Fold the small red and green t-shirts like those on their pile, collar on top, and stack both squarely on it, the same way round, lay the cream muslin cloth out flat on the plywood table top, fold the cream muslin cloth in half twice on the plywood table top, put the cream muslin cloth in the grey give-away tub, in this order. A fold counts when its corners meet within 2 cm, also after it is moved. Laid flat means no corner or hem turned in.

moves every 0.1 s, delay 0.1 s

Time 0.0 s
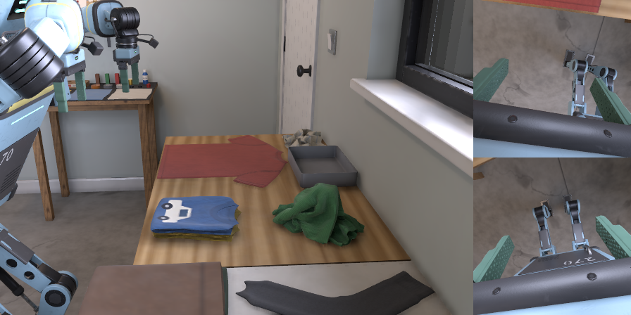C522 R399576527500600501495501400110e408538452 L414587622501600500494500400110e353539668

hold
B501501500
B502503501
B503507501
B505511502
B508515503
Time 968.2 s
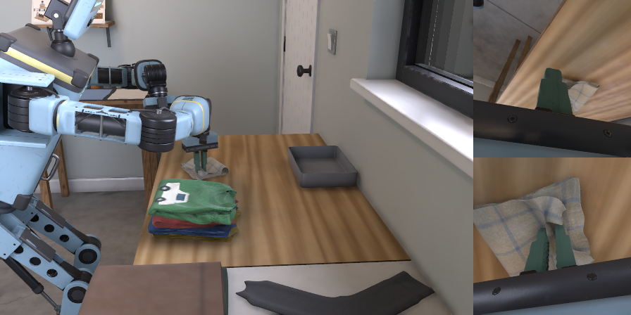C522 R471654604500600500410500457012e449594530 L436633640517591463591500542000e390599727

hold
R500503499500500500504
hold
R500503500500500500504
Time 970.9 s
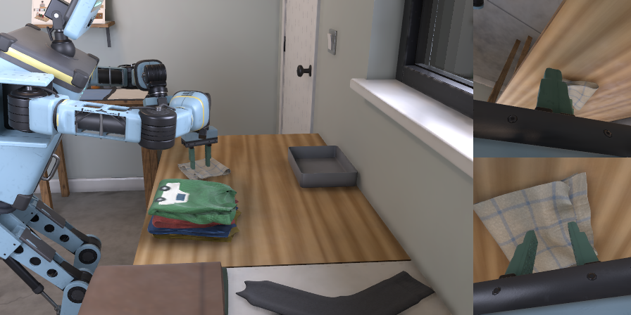C522 R471648603500600500410500457042e450591529 L436633640517591463591500542000e390599727

R507484496
R509484495500500501497
R511484494
R512486494
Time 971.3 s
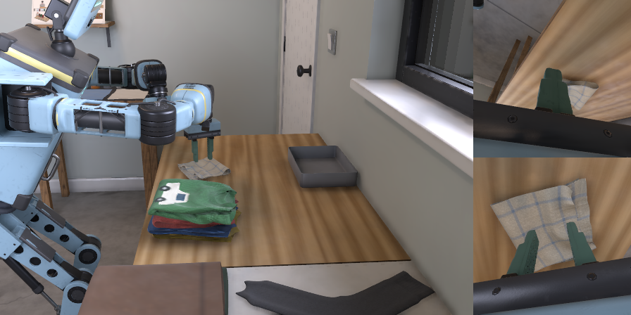C522 R474641601500600500410500457039e450587528 L436633640517591463591500542000e390599727

R511488494
R511489495
R512491495
R512493495
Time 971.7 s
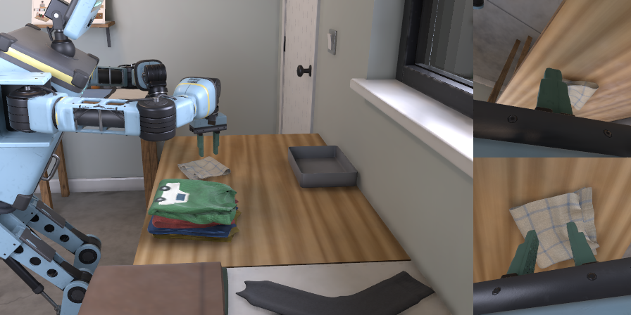C522 R479636599499600500410500457039e450585528 L436633640517591463591500542000e390599727

R511494495
R510495496
R506497498
hold
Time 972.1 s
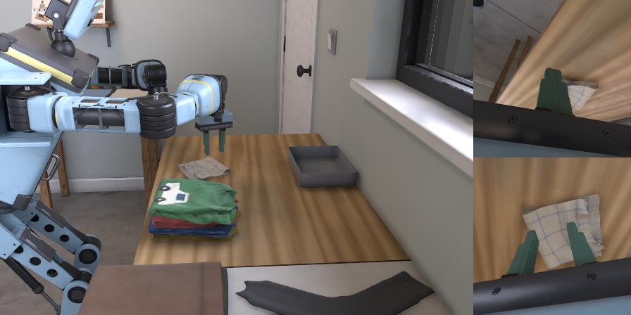C522 R483634597499600500410499457039e450584528 L436633640517591463591500542000e390599727

hold
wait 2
R497503500
R493506500500499500503
R491509499
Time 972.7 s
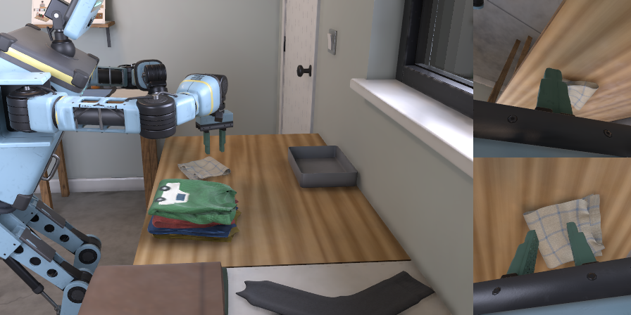C522 R482635597499600500410500457039e450584527 L436633640517591463591500542000e390599727

R490510499500500500503
R490512499
R491513499
R493513500
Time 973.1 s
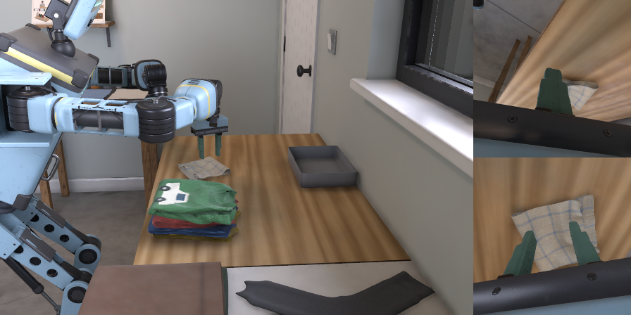C522 R478639597500600500410500456045e450587525 L436633640517591463591500542000e390599727

R493514500
R494515500
R496516500500500500503
R497515500
